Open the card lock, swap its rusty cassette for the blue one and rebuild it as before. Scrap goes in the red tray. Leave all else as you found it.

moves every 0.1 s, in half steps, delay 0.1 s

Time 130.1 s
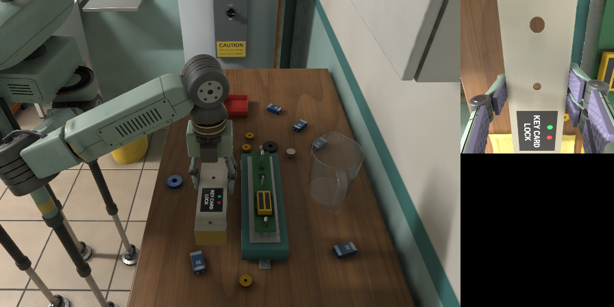C543 R484639375500600499600500499058e400609361

R414560464e400528493
R418560465e409536497
R433562473e421514508
R452560481e438504511
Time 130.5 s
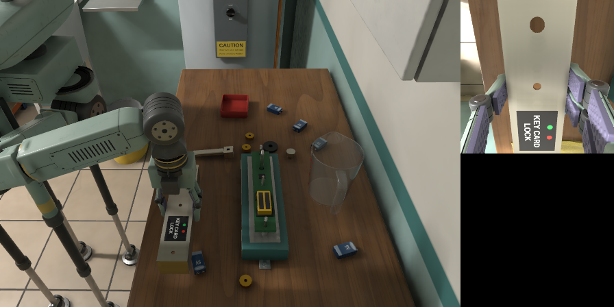C543 R466652367500600500600500498058e378614360

R476544491e470504505
R492530496
R500514500
hold
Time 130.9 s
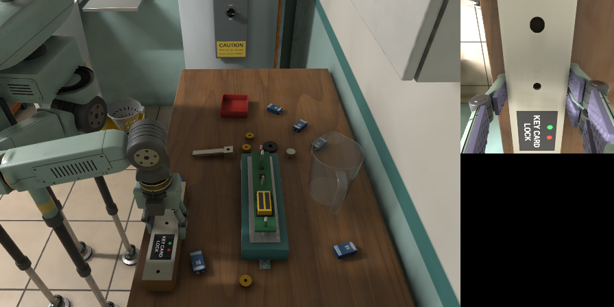C543 R459663364500600500600500499058e370616361

hold
hold
R500500500500500500516
hold
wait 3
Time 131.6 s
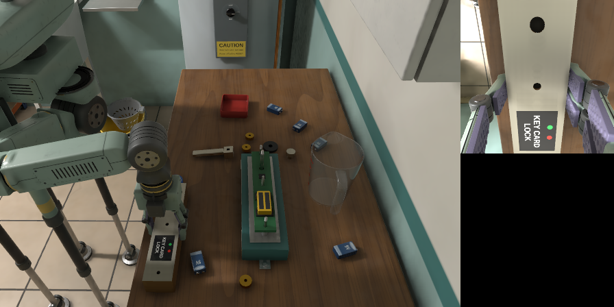C543 R459663364500600500600500498058e370616361

hold
hold
hold
R500490500
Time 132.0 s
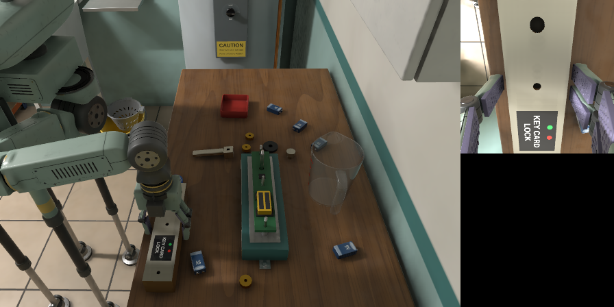C543 R459663364500600500600500498075e370616361

R500472500
R503456501
R505446503
R524448509500500500485
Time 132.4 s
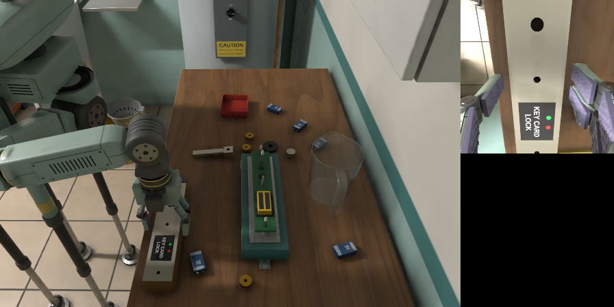C543 R459658365500600500600500498075e371613361

R554454519
R580462530
R594468534
R597472537
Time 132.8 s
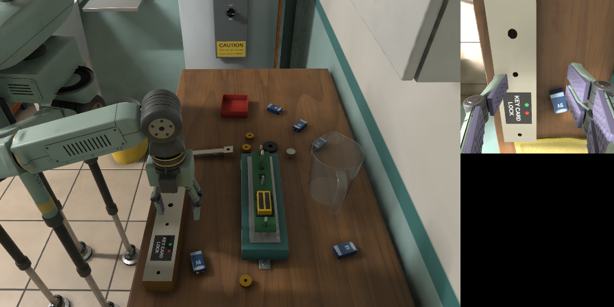C543 R469648368500600500600500499062e382607362

R599472536e603490508
R601474536e608504511
R597476535e604502518
R599480536
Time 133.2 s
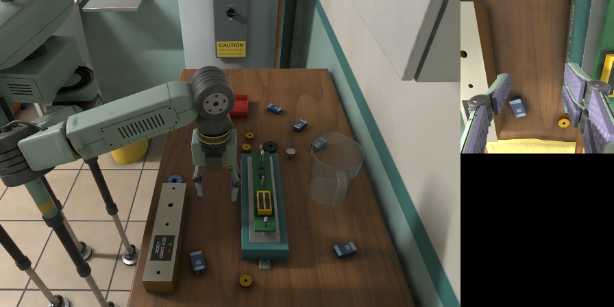C543 R490642376499600500600501498060e405605363

R597488537
R583504531
R556526520
R530542510
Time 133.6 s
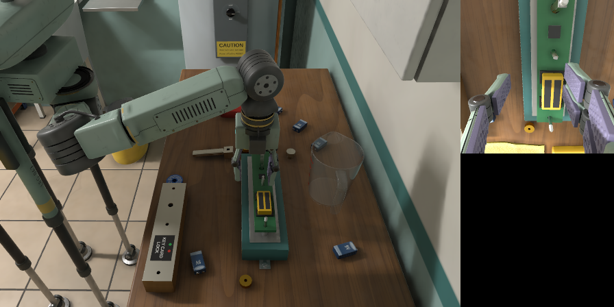C543 R510639384499600500600501499060e425604370

R511550503
R502546499
R499536498501498497500
R497522499502498499478
